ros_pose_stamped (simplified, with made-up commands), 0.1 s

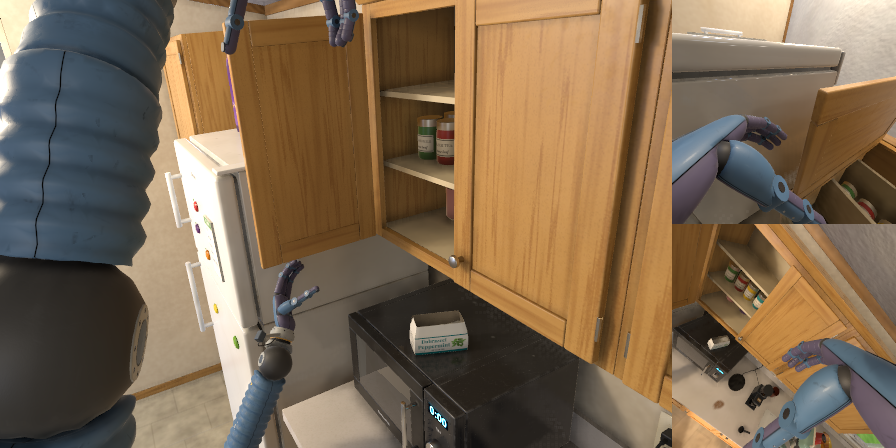R 438 43 1970, 0 0 -100, 100 0 0, 116, tips 15 -27 139, 23 111 142, 6 111 142, -11 111 137. L 600 536 1383, 69 -13 71, 2 -98 -19, 112, tips 15 22 141, 23 -105 142, 6 -105 142, -10 -106 137. Camera 224 -522 1964, 39 85 -36, 89 -44 -9
right_pose: {position: {x: 0.4379, y: 0.0429, z: 1.9697}, orientation: {x: -0.707, y: -0.707, z: 0.001, w: 0.000}}
right_gripper: {position: 0.1162}
right_thumb: {thumb_x: 0.0150, thumb_y: -0.0270, thumb_z: 0.1387}
right_index: {index_x: 0.0230, index_y: 0.1107, index_z: 0.1422}
right_middle: {middle_x: 0.0061, middle_y: 0.1110, middle_z: 0.1421}
right_ring: {ring_x: -0.0106, ring_y: 0.1115, ring_z: 0.1375}
left_pose: {position: {x: 0.6001, y: 0.5365, z: 1.3832}, orientation: {x: -0.368, y: 0.087, z: -0.925, w: 0.044}}
left_gripper: {position: 0.1119}
left_thumb: {thumb_x: 0.0150, thumb_y: 0.0222, thumb_z: 0.1406}
left_index: {index_x: 0.0232, index_y: -0.1047, index_z: 0.1423}
left_middle: {middle_x: 0.0057, middle_y: -0.1048, middle_z: 0.1420}
left_ring: {ring_x: -0.0105, ring_y: -0.1058, ring_z: 0.1375}

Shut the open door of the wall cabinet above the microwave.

right_pose: {position: {x: 0.4380, y: 0.0430, z: 1.9698}, orientation: {x: -0.707, y: -0.707, z: 0.001, w: 0.000}}
left_pose: {position: {x: 0.5964, y: 0.5432, z: 1.4164}, orientation: {x: -0.355, y: 0.082, z: -0.930, w: 0.053}}
left_gripper: {position: 0.1120}
left_thumb: {thumb_x: 0.0154, thumb_y: 0.0222, thumb_z: 0.1410}
left_index: {index_x: 0.0232, index_y: -0.1048, index_z: 0.1422}
left_middle: {middle_x: 0.0057, middle_y: -0.1050, middle_z: 0.1420}
left_ring: {ring_x: -0.0105, ring_y: -0.1060, ring_z: 0.1374}
